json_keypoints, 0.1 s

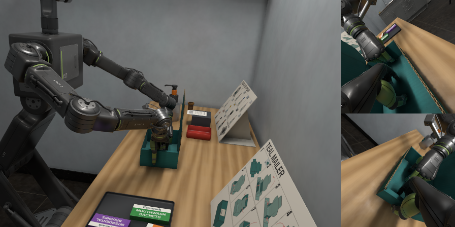R 495 -82 829, 2 -14 -99, -8 99 -14, 13, tips 16 26 124, 16 62 124, 6 46 62, -11 45 57, -22 41 51. L 497 41 817, 0 -1 -100, -7 100 -1, 27, tips 17 -16 124, 15 -73 124, 6 -43 73, -10 -40 65, -22 -39 59. Base. Camera 634 -1111 1394, -8 94 -32, 99 12 8
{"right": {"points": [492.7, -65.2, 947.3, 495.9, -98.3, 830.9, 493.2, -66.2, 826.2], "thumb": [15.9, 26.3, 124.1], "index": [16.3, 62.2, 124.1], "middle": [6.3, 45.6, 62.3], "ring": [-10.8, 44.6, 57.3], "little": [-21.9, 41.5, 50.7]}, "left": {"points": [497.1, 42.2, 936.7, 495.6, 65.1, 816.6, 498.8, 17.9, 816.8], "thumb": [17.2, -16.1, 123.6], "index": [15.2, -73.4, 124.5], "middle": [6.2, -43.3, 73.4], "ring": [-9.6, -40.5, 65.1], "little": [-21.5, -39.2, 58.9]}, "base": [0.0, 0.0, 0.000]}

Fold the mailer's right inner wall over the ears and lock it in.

{"right": {"points": [494.4, -65.7, 946.4, 497.0, -92.6, 829.0, 495.4, -72.9, 826.2], "thumb": [15.7, 34.0, 122.7], "index": [16.3, 62.9, 124.4], "middle": [6.3, 45.0, 62.8], "ring": [-9.8, 42.6, 56.3], "little": [-21.6, 41.6, 50.8]}, "left": {"points": [497.9, 42.1, 935.7, 496.3, 65.2, 815.6, 499.5, 17.6, 815.9], "thumb": [15.3, -17.9, 124.7], "index": [14.6, -76.9, 125.1], "middle": [6.1, -43.3, 72.7], "ring": [-9.6, -40.5, 65.2], "little": [-21.3, -39.2, 59.0]}, "base": [0.0, 0.1, 0.000]}
